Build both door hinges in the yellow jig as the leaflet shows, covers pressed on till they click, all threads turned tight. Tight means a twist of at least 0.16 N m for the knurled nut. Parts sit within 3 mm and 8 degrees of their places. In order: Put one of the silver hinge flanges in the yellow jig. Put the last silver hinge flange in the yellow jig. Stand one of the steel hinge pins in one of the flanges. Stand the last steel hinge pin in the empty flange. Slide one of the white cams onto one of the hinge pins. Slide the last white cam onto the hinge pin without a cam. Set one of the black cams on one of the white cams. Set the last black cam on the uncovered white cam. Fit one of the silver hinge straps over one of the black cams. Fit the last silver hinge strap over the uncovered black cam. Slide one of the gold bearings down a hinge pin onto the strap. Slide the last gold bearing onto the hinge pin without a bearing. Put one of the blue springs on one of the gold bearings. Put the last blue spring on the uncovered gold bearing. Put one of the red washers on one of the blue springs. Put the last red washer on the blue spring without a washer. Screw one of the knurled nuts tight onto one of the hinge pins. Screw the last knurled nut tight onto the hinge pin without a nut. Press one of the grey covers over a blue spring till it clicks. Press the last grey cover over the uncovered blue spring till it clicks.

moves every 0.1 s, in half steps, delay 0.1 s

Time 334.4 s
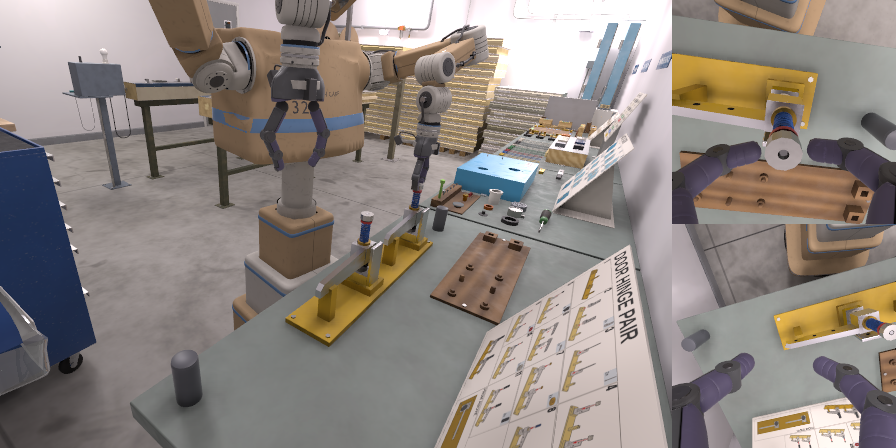C524 R488544399500600500580500560050t500467646i500533647e434465404 L565581482500600500532500595034t500526630i500475630e592489523

L501498502500402500500
L499498503500426500500
L499498503500458500500
hold
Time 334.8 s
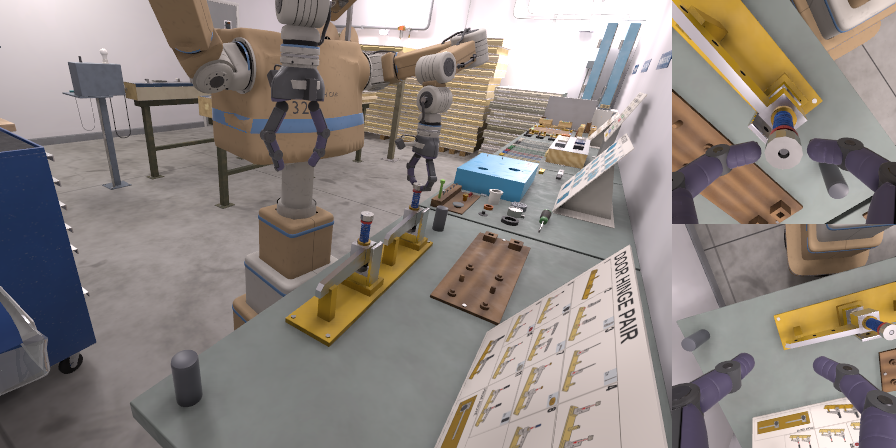C524 R488544399500600500580500560050t500467646i500533647e434465404 L565581482500600500468500595034t500526630i500475630e593491523

L499498504500498500500
hold
hold
Lt500494500i500505500
Lt500498500i500502500
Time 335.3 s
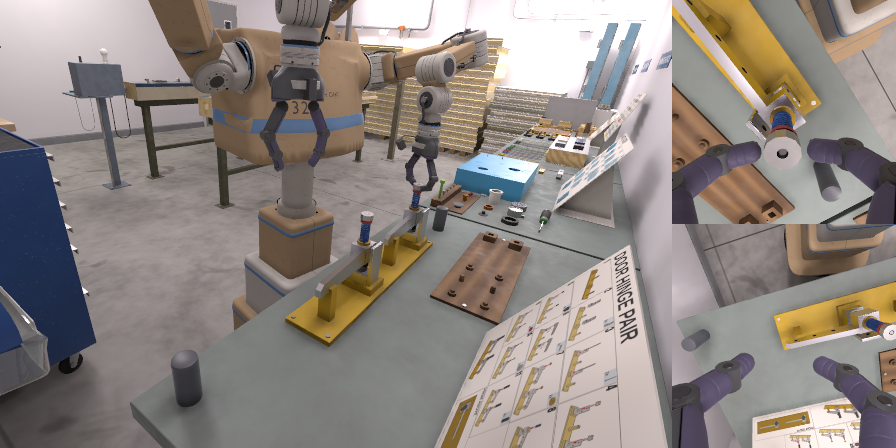C524 R488544399500600500580500560050t500467646i500533647e434465404 L565581482500600500465500594034t500526630i500475630e593491523

Lt500495498i500508497
L499496503500506500500t500492500i500504500
L499496503500528500500i500504501
L498498501500554500500t500500499i500504499
